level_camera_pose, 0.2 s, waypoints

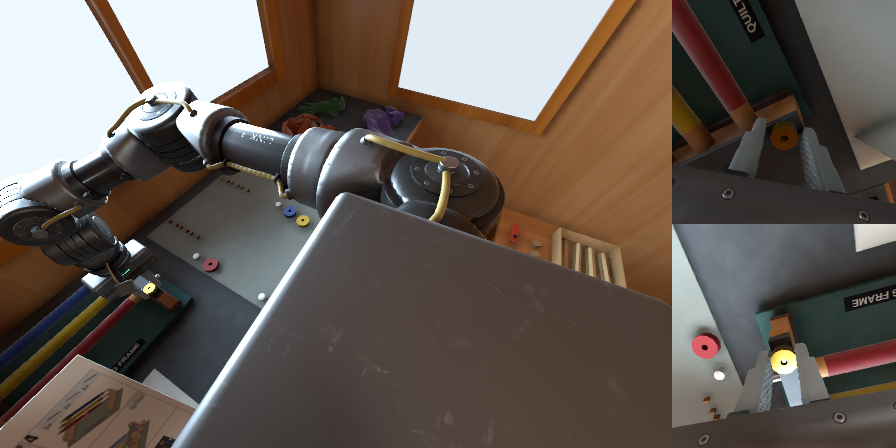R -435 574 249, 1 100 0, -51 0 -86, 23. L -598 574 -48, 0 100 0, 37 0 -93, 35. Base. Head -64 53. Camera 704, 0 80 61, 100 0 0
R391644312501600500449500414023 L350643238500600500537500407035 B500500500 E500500

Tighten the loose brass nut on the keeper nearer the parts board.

R391643312500600500448500414000 L350643238501600500584499445035 B500500499 E502500
